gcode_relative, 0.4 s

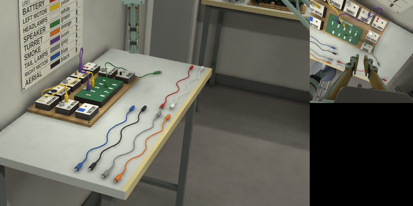R 918 -449 941, -7 -1 -100, 30 -95 -1, 23. Camera 310 1178 1577, 27 -86 -44, -94 -34 8

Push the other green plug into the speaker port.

G91 G1 X-9.1 Y-72.6 Z-25.1 A-5.4 B14.6 C25.0 S22.6
